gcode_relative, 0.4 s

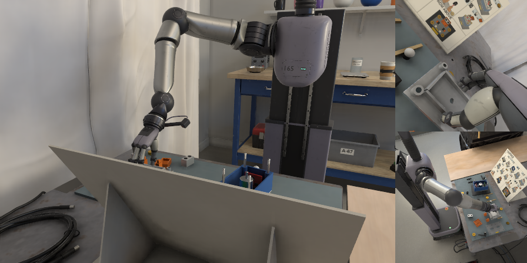R 512 -325 803, 11 0 -99, 99 2 11, 48, tips 13 9 104, 20 70 105, 6 70 105, -8 36 47. Base. Camera 1101 138 1146, -85 -43 -31, -45 89 0

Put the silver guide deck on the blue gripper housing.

G91 G1 X-1.3 Y64.9 Z58.2 A0.6 B1.5 C-21.7 S33.5
M100 (thumb) 0.9 -1.0 0.0
M100 (ring) -1.0 1.0 0.1
